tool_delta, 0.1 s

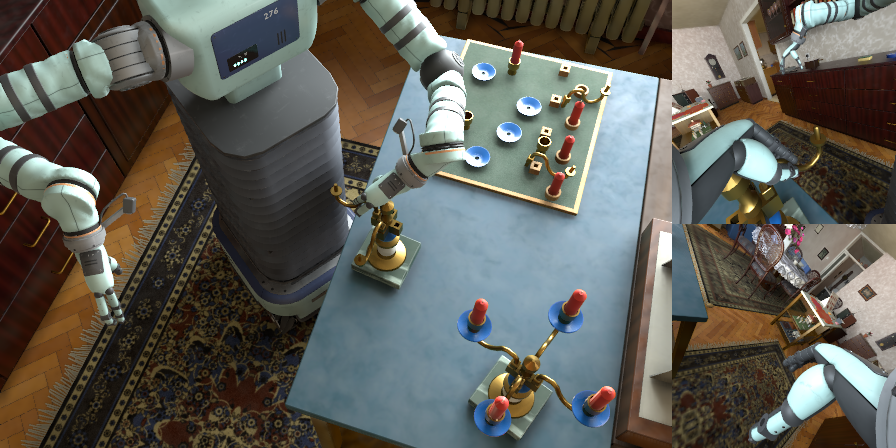R -444 1017 455, 0 100 0, 16 0 -99, 81, tips 12 -8 104, 17 86 105, 4 87 105. L -18 1069 661, -46 86 24, 63 12 77, 1, tips 12 -32 105, 18 -44 106, 3 -47 105. Base. Camera 1258, -5 87 50, 100 6 0

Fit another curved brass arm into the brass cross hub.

R500500500t500500500i500501500m500500500 L500500500500500500499t500501500i500499500m499499500 B500500500
